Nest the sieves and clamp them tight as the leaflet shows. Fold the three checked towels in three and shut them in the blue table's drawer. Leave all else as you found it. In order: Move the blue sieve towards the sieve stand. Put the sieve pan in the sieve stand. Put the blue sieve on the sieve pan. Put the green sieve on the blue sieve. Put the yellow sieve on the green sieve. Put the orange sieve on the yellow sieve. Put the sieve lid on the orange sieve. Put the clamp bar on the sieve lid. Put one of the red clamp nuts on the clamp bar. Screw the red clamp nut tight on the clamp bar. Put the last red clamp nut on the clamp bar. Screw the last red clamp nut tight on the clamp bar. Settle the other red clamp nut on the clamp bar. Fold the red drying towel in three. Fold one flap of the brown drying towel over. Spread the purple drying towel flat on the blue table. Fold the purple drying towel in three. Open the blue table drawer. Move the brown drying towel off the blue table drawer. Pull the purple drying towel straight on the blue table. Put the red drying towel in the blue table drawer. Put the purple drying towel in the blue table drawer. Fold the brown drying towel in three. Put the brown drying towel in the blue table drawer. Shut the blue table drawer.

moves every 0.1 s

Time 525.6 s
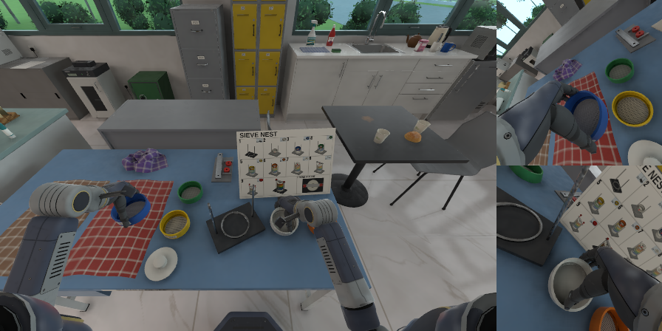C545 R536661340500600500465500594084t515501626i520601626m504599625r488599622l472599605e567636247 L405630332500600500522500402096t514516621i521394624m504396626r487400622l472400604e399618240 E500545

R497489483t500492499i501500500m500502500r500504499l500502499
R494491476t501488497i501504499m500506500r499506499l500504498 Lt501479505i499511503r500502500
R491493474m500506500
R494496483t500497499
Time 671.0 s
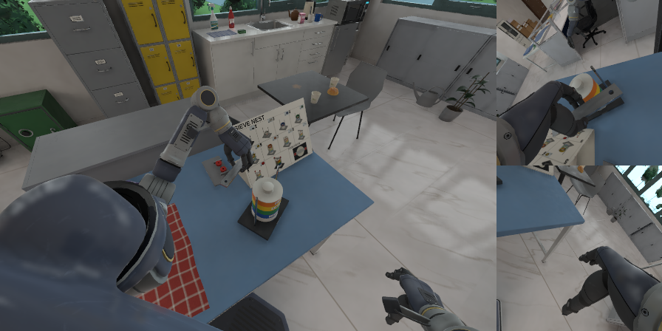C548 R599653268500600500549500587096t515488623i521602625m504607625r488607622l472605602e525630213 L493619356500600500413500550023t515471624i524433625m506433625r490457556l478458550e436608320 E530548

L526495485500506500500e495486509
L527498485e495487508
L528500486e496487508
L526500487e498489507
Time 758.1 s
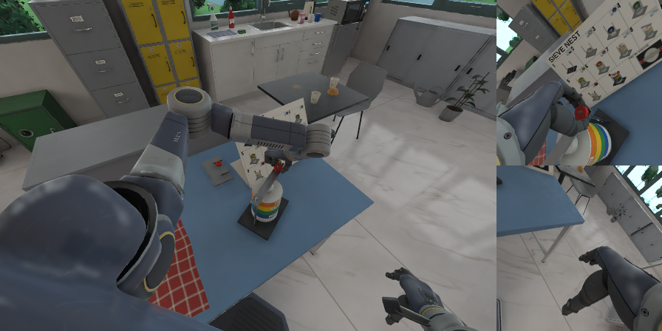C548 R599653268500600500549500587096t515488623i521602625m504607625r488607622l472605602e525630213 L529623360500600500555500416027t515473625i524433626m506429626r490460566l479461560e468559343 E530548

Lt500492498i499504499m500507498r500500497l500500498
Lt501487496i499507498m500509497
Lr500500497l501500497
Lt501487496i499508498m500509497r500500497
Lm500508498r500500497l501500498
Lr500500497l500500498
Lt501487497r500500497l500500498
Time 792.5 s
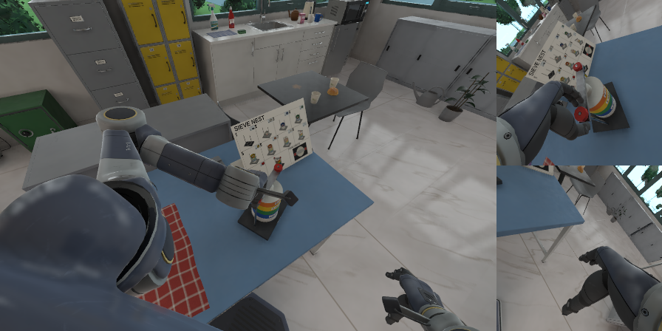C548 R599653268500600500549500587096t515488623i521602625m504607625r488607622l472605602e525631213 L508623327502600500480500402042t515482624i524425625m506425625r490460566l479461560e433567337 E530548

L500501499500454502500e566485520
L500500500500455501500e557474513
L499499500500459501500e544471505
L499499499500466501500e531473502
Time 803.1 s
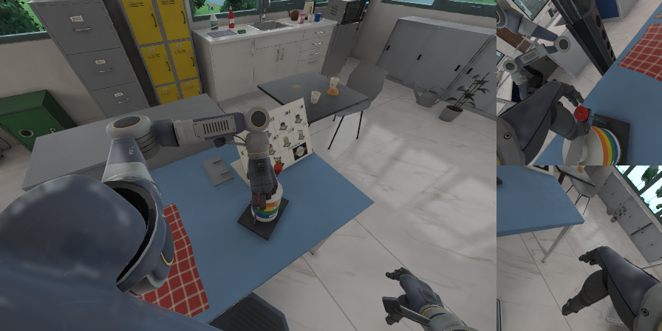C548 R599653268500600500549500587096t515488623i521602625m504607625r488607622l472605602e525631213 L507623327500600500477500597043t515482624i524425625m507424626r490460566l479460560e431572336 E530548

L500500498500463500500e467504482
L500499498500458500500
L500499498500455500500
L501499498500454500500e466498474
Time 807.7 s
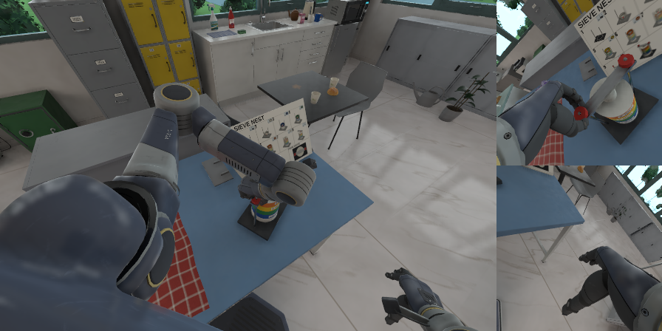C548 R599654268500600500549500587096t515488623i521602625m504607625r488607622l472605602e524630213 L508624327500600500562500422024t515473624i523436625m506434625r490460558l478459553e461556343 E530548

L500499498500516500500t500488497i500504499m500506498r500499499l500499498e499469496
L500499498500521500500
L500499498500524500500t499489497r500498499e487484497
L499499499500525500500
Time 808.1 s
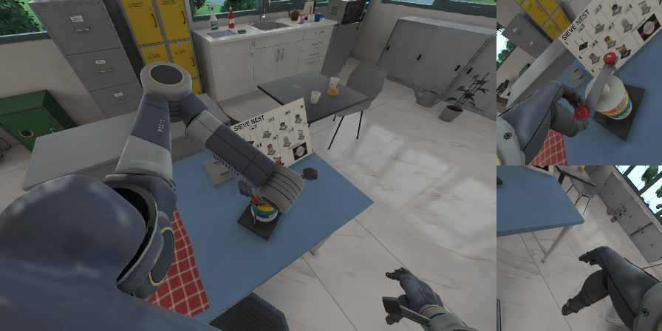C548 R599653268500600500549500587096t515488623i521602625m504607625r488607622l472605602e525631214 L508623327500600500537500407024t516473624i524436625m506433625r490458556l478458551e459545342 E530548

L499499499500525500500m500506498
L499499498500525500500
L500499499500524499500t499486496i499506498m500507497
L499499499500522499500t500485496m500508497e471500494
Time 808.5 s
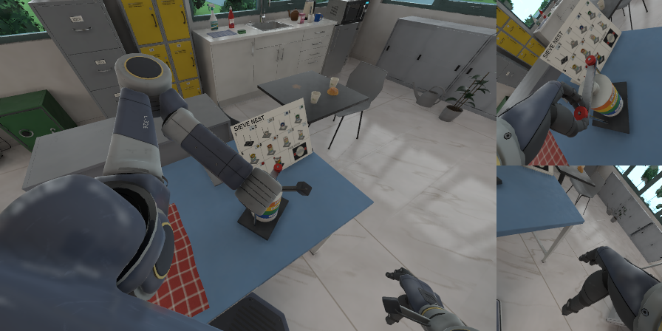C548 R599653268500600500549500587096t515488623i521602625m504607625r488607622l472605602e525631214 L508623327500600499500499400024t515473624i524436625m506433625r490458556l478458551e449542340 E530548

L499499499501519500500t500486496m500507497e471509496
L500499499501514500500t500483495i499507498m499508497
L500499499500509500500t499482495m499509497
Li499508498
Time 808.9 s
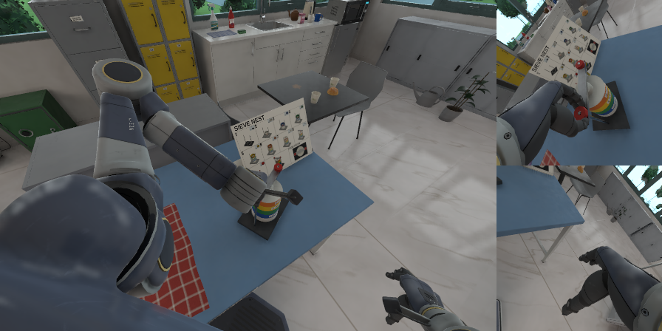C548 R599653268500600500549500587096t515488623i521602625m504607625r488607622l472605602e525631214 L508623327500600500478500403023t516473624i524436625m506434625r490458556l478458551e440543338 E530548

hold
hold
L499499499500503499500t498488497i499504499m500506498r499499499e492506498
L499499499500506499500t498489497e485510497
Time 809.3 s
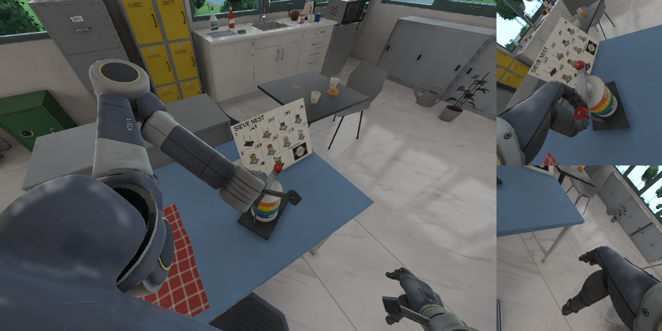C548 R599653268500600500549500587096t515488623i521602625m504607625r488607622l472605602e525631214 L508623327500600500475500403023t516473624i524436625m506434625r490457556l478458551e438544338 E530548

L499499499500511500500e480510494
L499499499500517500500
L499499499500521500500e465506485
L499499499501524500500t499487497
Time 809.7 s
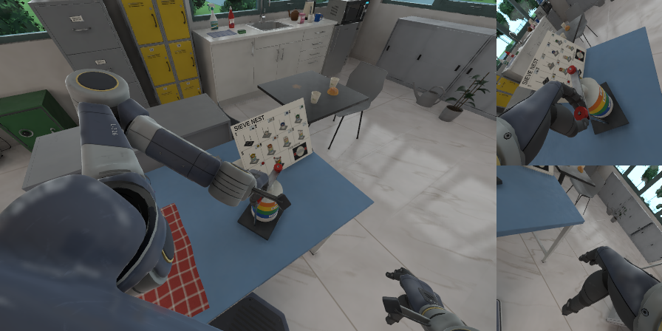C548 R599653268500600500549500587096t515488623i521602625m504607625r488607622l472605602e525631214 L508623327500600500454500411024t515473624i524436625m506434625r490457555l478458551e427547334 E530548

L499499499501525500500t499485496i499506498m500507497
L499499499500525500500t499484496e470496479
L499499499500525500500t499485496m500508497e472499479
L499499499500525499500e479496481
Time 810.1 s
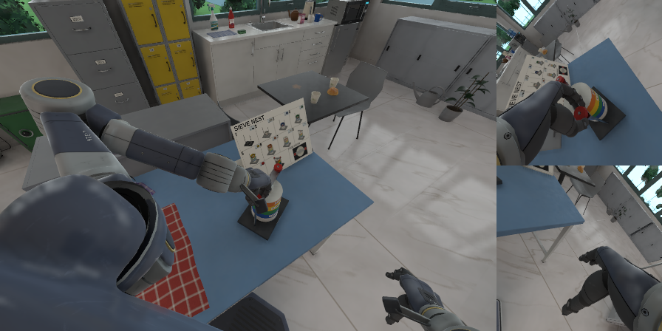C548 R599653268500600500549500587096t515488623i521602625m504607625r488607622l472605602e525631214 L508623326500600500425500434023t515473624i524436625m506433625r490457555l478458551e415546325 E530548

L499499500500523499500t499484495e486493485
L499499500500519500500e491494490
L500499500500514500500e495498494
L500499500500508500500
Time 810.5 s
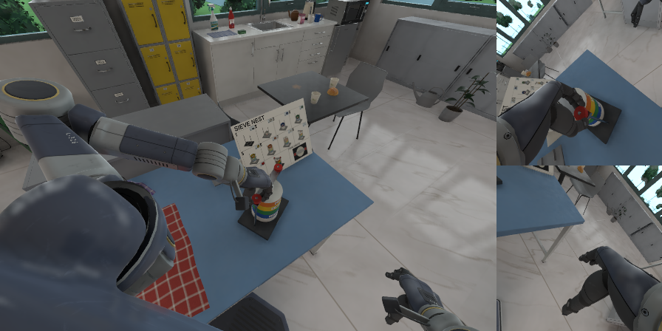C548 R599653268500600500549500587096t515488623i521602625m504607625r488607622l472605602e525631214 L508623326500600500409500458023t516473624i524436625m506433625r490457555l478458551e411545321 E530548

L500499500500504499500t498483495i499507498m500509497e497500497
Li499508498e497501498
L500499500500500500500
hold
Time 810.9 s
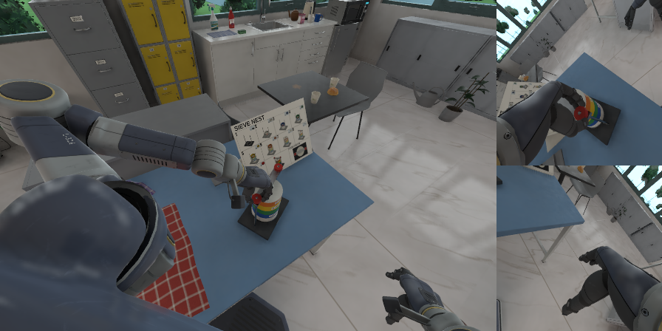C548 R599653268500600500549500587096t515488623i521602625m504607625r488607622l472605602e525631214 L508623326501600500408501462023t515473624i524436625m507433625r490457555l478458551e410545320 E530548

hold
L500499500500502500500e500500500
L500499500500506500500t499485496i499506498e499502499
L500499500500511500500e498502498
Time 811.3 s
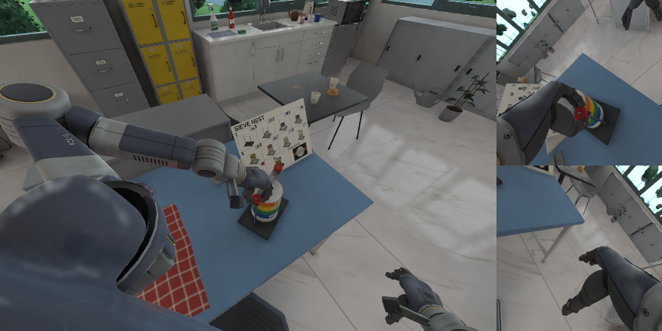C548 R599653268500600500549500587096t515488623i521602625m504607625r488607622l472605602e525631214 L508624326500600500406500466023t515473624i524436625m507433625r490457555l478458551e409546320 E530548

L499499500500516500500e498499497
L499499500500521500500
L500499500500524500500
L500499500500525500500
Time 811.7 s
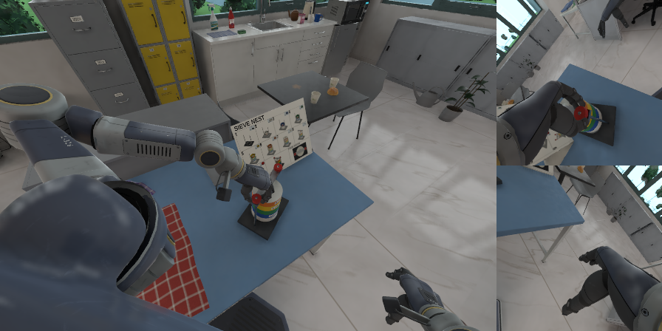C548 R599653268500600500549500587096t515488623i521602625m504607625r488607622l472605602e525631214 L508623326500600500400500494023t515473624i524436625m507433625r490457555l478458551e408547319 E530548

L500499500500525500500
L500499500500526500500
L500499500500525500500e507521509
L500499500500523500500
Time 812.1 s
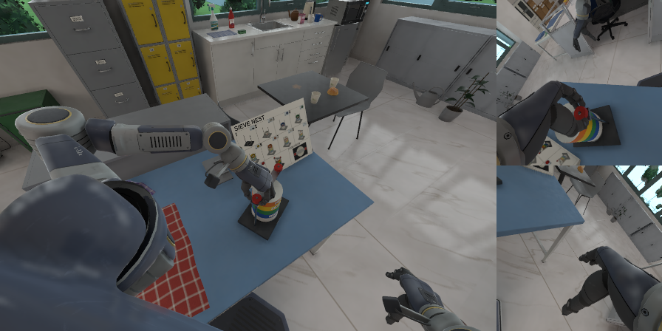C548 R599653268500600500549500587096t515488623i521602625m504607625r488607622l472605602e525631214 L508623326500600500405500531023t515473624i524436625m507433625r490457555l478458551e409559322 E530548

L500499500500520500500
L500499500500514500500
L500499500500508500500e506502505
L501499500500504500500
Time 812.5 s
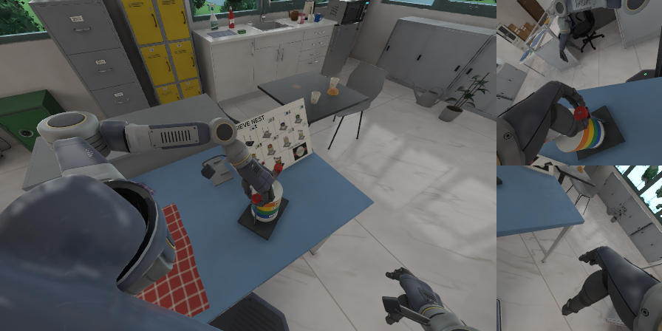C548 R599653268500600500549500587096t515488623i521602625m504607625r488607622l472605602e525631214 L507623326500600500414500551023t515473624i524436625m507433625r490457555l478458551e412562325 E530548

hold
hold
L501499500500503500500
L500499499500506500500
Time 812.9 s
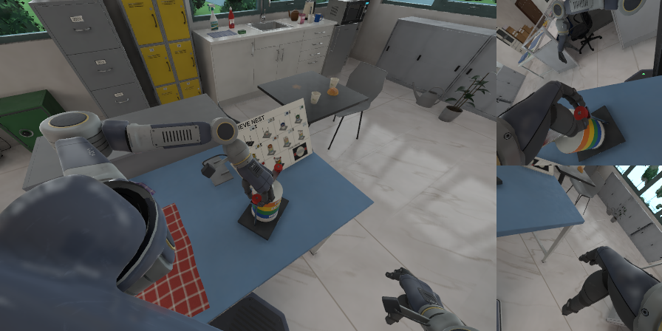C548 R599653268500600500549500587096t515488623i521602625m504607625r488607622l472605602e525631214 L507623327500600500415500553023t515473624i524436625m507433625r490457555l478458551e413563325 E530548

L500499500500511500500
L500499500500516500500e513502510
L500499500500521500500
L500499500500524501500
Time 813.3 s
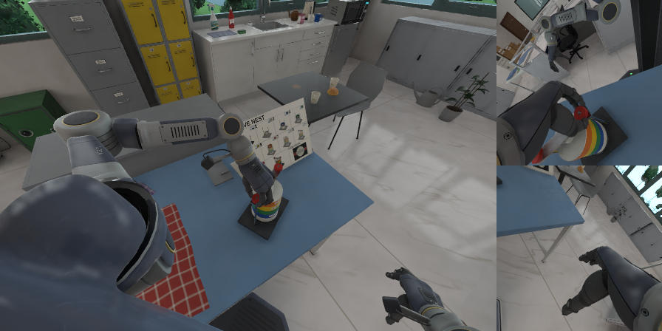C548 R599653268500600500549500587096t515488623i521602625m504607625r488607622l472605602e525631214 L507623327501600500430501571023t515473624i524436625m507433625r490457555l478458551e417564329 E530548

L501499500500525501500e522501515
L501499500500525500500
L500499500500525500500
L500499500500525500500e523498512
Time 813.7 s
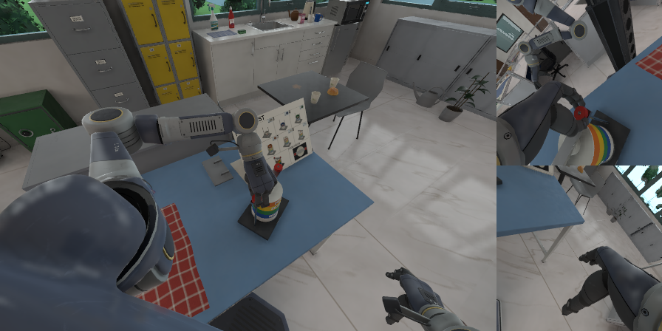C548 R599653268500600500549500587096t515488623i521602625m504607625r488607622l472605602e525631214 L507623327501600500456500590023t515473624i524436625m507433625r490457555l478458551e427565334 E530548

L501499499500523500500
L501499499500520501500
L501499499500514501500
L501499499500508500500
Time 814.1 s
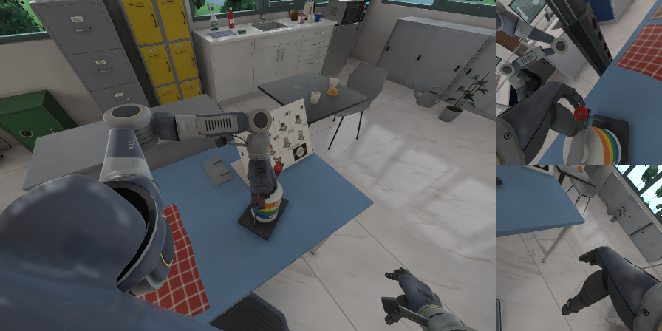C548 R599654268500600500549500587096t515488623i521602625m504607625r488607622l472605602e524630214 L507624327500600499488501599023t515473624i524436625m507433625r490457555l478458551e434566338 E530548

L501499499501504500500
hold
hold
Lt499489497i499505499m500507497
Lt499496499i500502500m500503499
